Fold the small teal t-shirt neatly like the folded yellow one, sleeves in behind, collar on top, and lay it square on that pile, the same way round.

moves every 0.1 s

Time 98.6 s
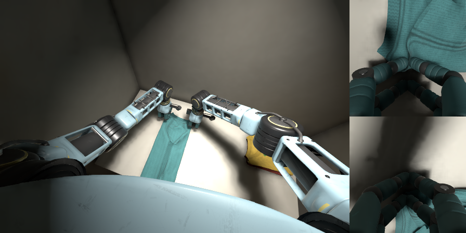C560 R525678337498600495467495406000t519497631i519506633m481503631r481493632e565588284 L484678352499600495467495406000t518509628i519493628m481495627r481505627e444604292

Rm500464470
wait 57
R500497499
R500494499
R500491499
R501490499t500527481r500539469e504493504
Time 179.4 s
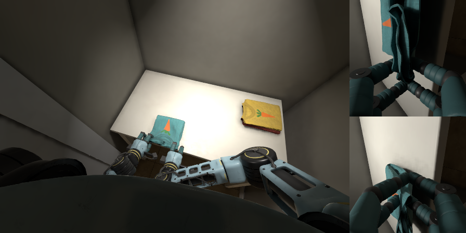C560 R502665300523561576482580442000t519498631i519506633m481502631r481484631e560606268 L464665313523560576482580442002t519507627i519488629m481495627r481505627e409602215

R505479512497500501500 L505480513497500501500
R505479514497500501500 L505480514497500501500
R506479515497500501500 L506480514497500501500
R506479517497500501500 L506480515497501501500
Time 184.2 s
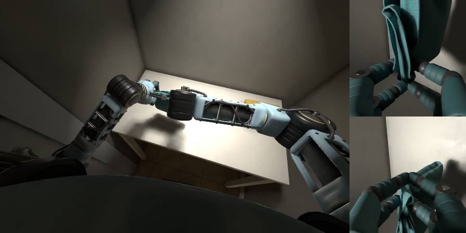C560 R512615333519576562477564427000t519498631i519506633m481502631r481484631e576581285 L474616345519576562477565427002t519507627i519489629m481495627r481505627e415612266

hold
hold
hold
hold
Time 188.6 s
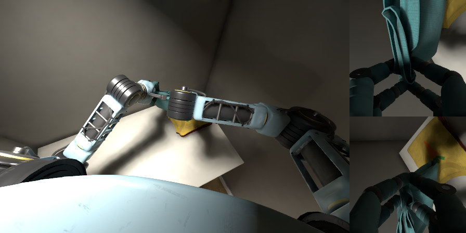C560 R512615333519576562478564427000t519498631i519506633m481502631r481484631e576581285 L474616345519576562477565427002t519507627i519489629m481495627r481505627e415612266

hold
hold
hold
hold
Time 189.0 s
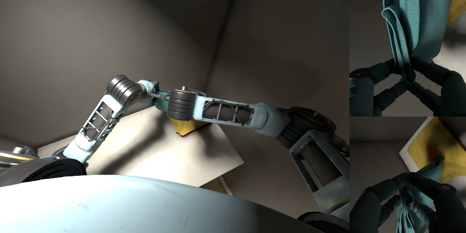C560 R512615333519576562478564427000t519498631i519506633m481502631r481484631e576581285 L474616345519576562477564427002t519507627i519489629m481495627r481505627e415612266

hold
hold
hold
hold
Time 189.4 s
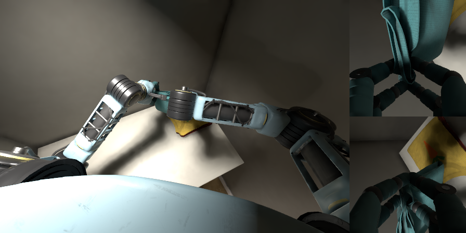C560 R512615333519576562478564427000t519498631i519506633m481502631r481484631e576581285 L474616345519576562477565427002t519507627i519489629m481495627r481505627e415612266

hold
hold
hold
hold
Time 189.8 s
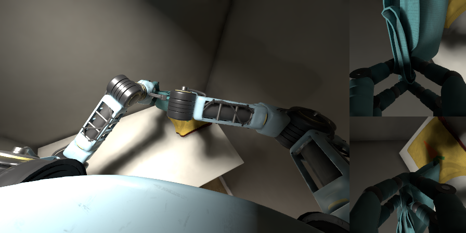C560 R512615333519576562478564427000t519498631i519506633m481502631r481484631e576581285 L474616345519576562477564427002t519507627i519489629m481495627r481505627e415612266

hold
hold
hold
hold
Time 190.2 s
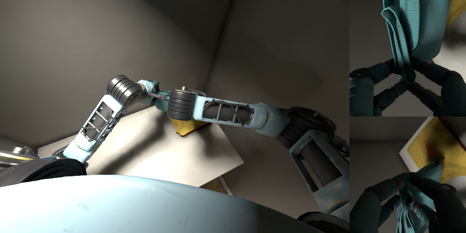C560 R512615333519576562478564427000t519498631i519506633m481502631r481484631e576581285 L474616345519576562477564427002t519507627i519489629m481495627r481505627e415612266

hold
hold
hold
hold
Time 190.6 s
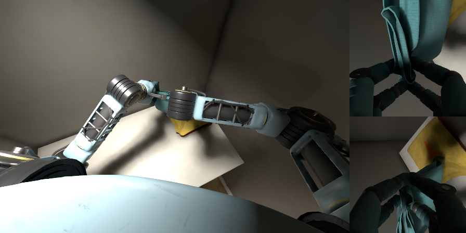C560 R512615333519576562478564427000t519498631i519506633m481502631r481484631e576581285 L474616345519576562477564427002t519507627i519489629m481495627r481505627e415612266

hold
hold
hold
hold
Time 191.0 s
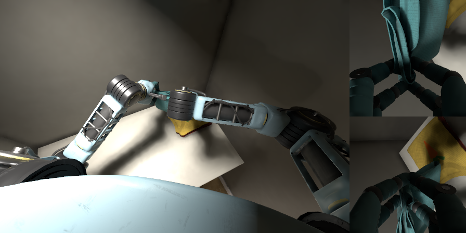C560 R512615333519576562478564427000t519498631i519506633m481502631r481484631e576581285 L474616345519576562477564427002t519507627i519489629m481495627r481505627e415612266

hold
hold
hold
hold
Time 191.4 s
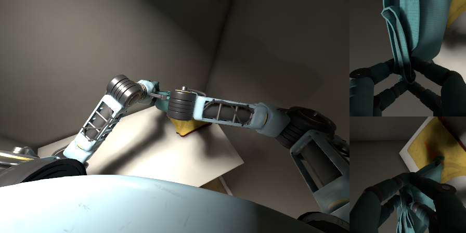C560 R512615333519576562478564427000t519498631i519506633m481502631r481484631e576581285 L474616345519576562477564427002t519507627i519489629m481495627r481505627e415612266

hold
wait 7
R501499499 L501499499
R502499499500501500500 L503500500500501500500
R503499499500502501500 L504500501500502500500
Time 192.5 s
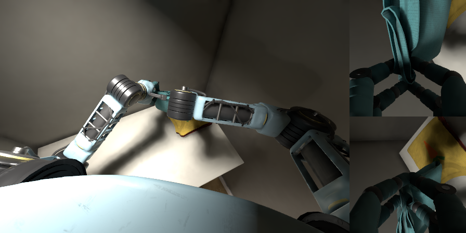C560 R513615333519576561477564427000t519498631i519506633m481502631r481484631e577581285 L475616345519576562477564427002t519507627i519489629m481495627r481505627e415612266

R505500500500503501500 L506500503500503500500
R507500500500504500500 L508499505500504500500
R508500500500505500500 L510499506500505500500
R510500500500506500500 L513500507499506500500
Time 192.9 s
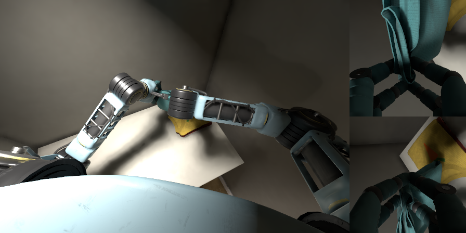C560 R514615333522577561474564428000t519498631i519506633m481502631r481484631e577581285 L477616346522577561474564428002t519507627i519489629m481495627r481505627e416612268

R511500500500507500500 L514500508500507500500
R513501501500508500500 L517500510500507500500
R514501501500508500500 L518500511500508500500
R515501501500509500500 L520500513500509500500
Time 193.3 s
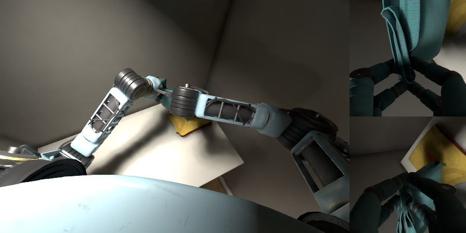C560 R518615333526577558468564430000t519498631i519506633m481502631r481484631e578581284 L482617350526577558468564430002t519507627i519489629m481495627r481505627e419612273

R516501501500510500500 L522501513500510500500
R517501502500511501500 L524500514500511500500
R517500502500511501500 L525500515500511500500
R518500502499511500500 L526500516500512500500
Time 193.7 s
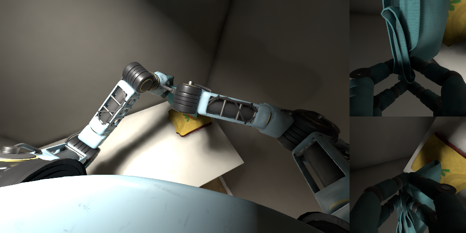C560 R524616334533577555460564434000t519498631i519506633m481502631r481484631e579582283 L490617355532577555460564434002t520507627i519489629m481495627r481505627e423610278

R518501503499512500500 L527501516499512500500
R519501503500512500500 L528500516499512500500
R518501503500513500500 L528500516500512500500
R518501503500513500500 L529500516500513500500
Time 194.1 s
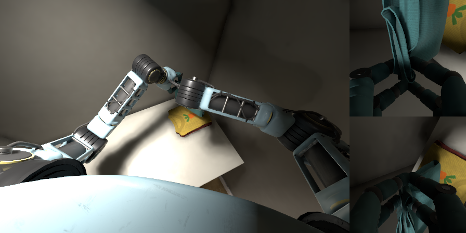C560 R530616335540578549451563440000t519498631i519506633m481502631r481484631e580582283 L499618361539578549451563439002t520507627i519489629m481495627r481505627e428608285

R518501503500513501500 L529500516500513500500
R518501504500512501500 L529501515500513500500
R518501504500512501500 L529501515500512500500
R517501504500512500500 L529500515500512500500
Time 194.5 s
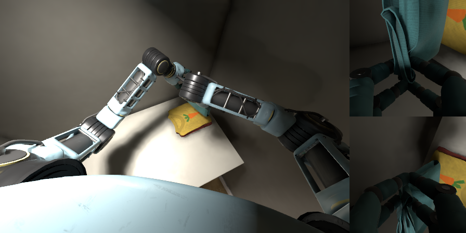C560 R536617337546578543443562447000t519498631i519506633m481502631r481484631e580582282 L509618366546578542443562447002t520507627i519489629m481495627r481505627e434604292

R516500504500512500500e501494503 L528500514500511500500
R515500504500511500500e502491504 L527500513500511500500
R514500504500510500500e502489505 L525500512500510500500
R513501504500510500500e502492503 L524500511500510500500
